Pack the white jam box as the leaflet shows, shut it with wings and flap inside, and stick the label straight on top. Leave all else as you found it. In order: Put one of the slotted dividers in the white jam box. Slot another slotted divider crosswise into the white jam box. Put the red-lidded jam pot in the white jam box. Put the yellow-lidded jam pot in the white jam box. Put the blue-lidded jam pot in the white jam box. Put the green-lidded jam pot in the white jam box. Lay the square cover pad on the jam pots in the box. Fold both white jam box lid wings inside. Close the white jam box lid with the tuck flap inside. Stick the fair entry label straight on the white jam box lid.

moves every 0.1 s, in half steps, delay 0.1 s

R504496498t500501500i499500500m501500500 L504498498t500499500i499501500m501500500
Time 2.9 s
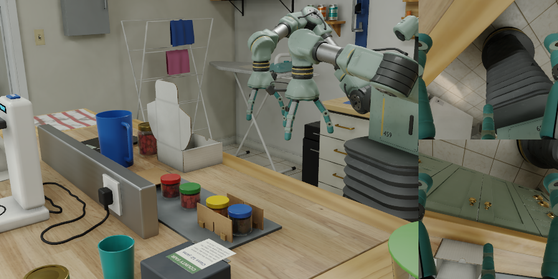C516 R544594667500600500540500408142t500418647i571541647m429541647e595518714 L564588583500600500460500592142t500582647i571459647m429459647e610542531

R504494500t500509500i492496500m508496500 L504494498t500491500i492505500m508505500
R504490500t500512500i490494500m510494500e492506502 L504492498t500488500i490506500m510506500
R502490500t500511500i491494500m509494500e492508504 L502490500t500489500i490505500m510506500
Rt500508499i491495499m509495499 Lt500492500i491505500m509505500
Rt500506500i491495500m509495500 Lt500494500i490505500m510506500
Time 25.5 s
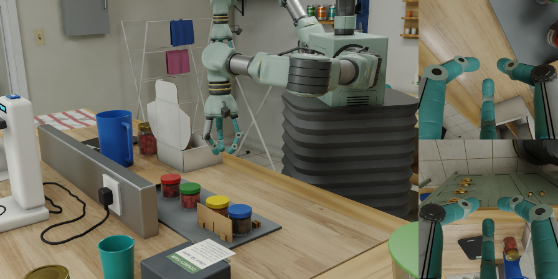C516 R511556727500600500506500400028t500478646i519511646m481511646e575482756 L507594556502600494420498440027t500522646i519489646m481489646e556538513

L504498370502500502500
L504496370502500502500
L504498370502500502500
L504498372
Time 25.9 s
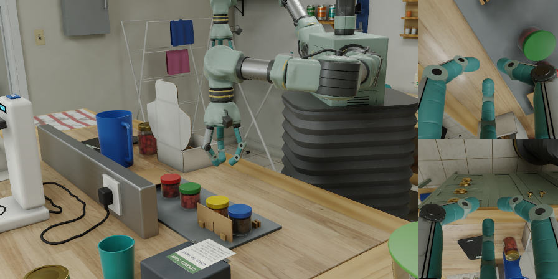C516 R511556727500600500506500400028t500478646i519511646m481511646e574482756 L507594533501600496420499440027t500522646i519489646m481489646e569539505

L504498372502500502500
L504498372502500500500
L504496372502498500500
L504496374502500502500
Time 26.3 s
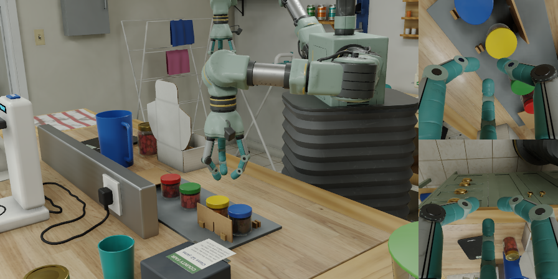C516 R511556727500600500506500400028t500478646i519511646m481511646e574482755 L507594509501600499420500440027t500522646i519489646m481489646e577539502

L504496374502500502500
L504498380
L503496418
hold
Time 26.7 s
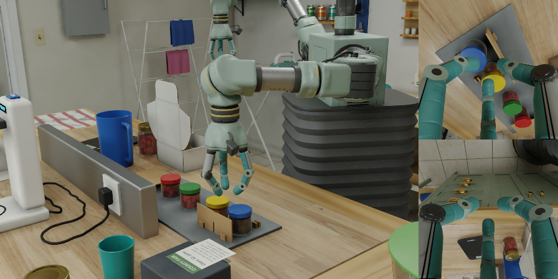C516 R511556727500600500506500400028t500478646i519511646m481511646e574482755 L507594486500600501420501440027t500522646i519489646m481489646e577539502

hold
L502496504
hold
hold
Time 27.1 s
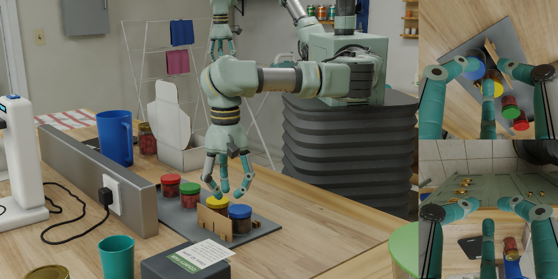C516 R511556727500600500506500400028t500478646i519511646m481511646e574482755 L507594484500600500420500440027t500522646i519489646m481489646e575539503

hold
L500498504
L500496506
L500496506
hold
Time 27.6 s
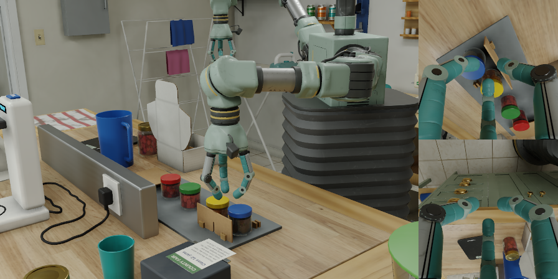C516 R511556727500600500506500400028t500478646i519511646m481511646e574482755 L507594484500600500420500440027t500522646i519489646m481489646e575539503

hold
hold
L500524508
L496550514
L496566516
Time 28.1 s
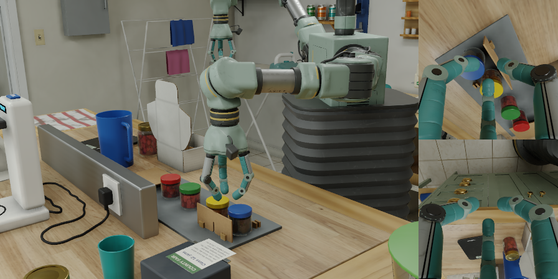C516 R511556727500600500506500400028t500478646i519511646m481511646e574482755 L507596485500600500420500440027t500522646i519489646m481489646e575539503

L496560512
L498552508
L498542504
L500524502
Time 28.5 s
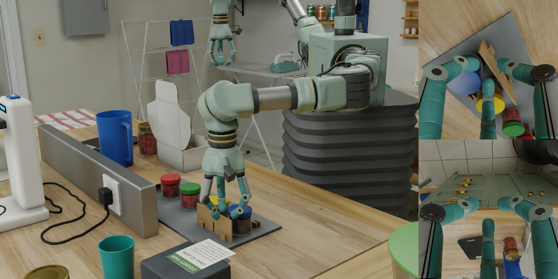C516 R511556727500600500506500400028t500478646i519511646m481511646e574482755 L506608487500600500420500440027t500522646i519489646m481489646e575544503

hold
L502498502
Lt500497500i497501500m503502500
Lt500496500i496502500m504502500
Lm504502500
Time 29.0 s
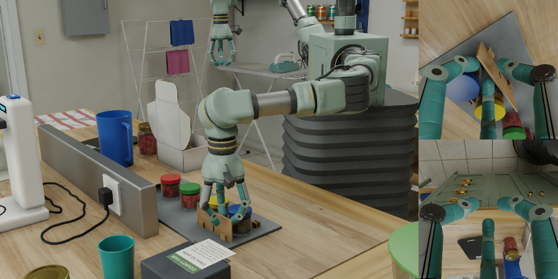C516 R511556727500600500506500400028t500478646i519511646m481511646e574482755 L505610487500600500420500440026t500521646i519490646m482489647e574546503

Lt500496500i496502500m504502500
Lt500496500i496502500m504503500
Lt500496500i496502500m504503500
Lt500496500i496502500m504503500
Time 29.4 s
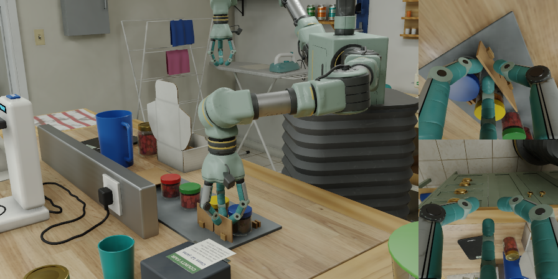C516 R511556727500600500506500400028t500478646i519511646m481511646e574482755 L505610487500600500420500440016t500516646i514492646m487492647e574546503

Lt500496500i496502500m505502500
Lt500496500i496502500m505502500
Lt500496500i496503500m505503500
Lt500501500i496503500m500501499
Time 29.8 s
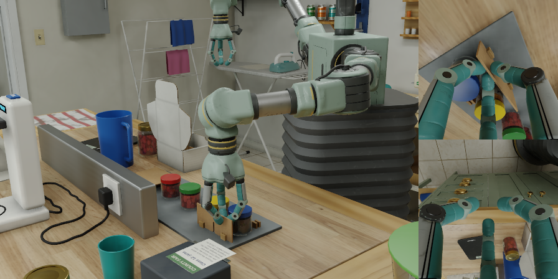C516 R511556727500600500506500400028t500478646i519511646m481511646e574482755 L505610487500600500420500440006t500512646i510494647m491494647e574546503

Li495503500
Lt500497499i498502499m503503498
Lt500493498i495504496m508505497
Lt500490496i491506493m512507494
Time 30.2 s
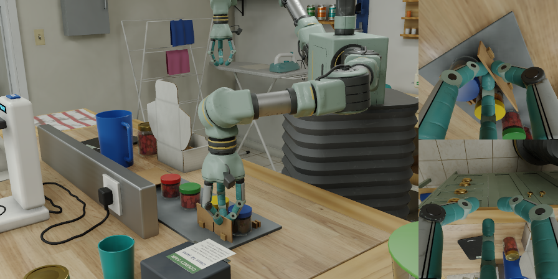C516 R511556727500600500506500400028t500478646i519511646m481511646e574482755 L505610487500600500420500440004t500513647i507496648m492495646e574546503

Lt500490495i489507492m512507493
Lm511507493
Li490506493
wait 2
L502464502
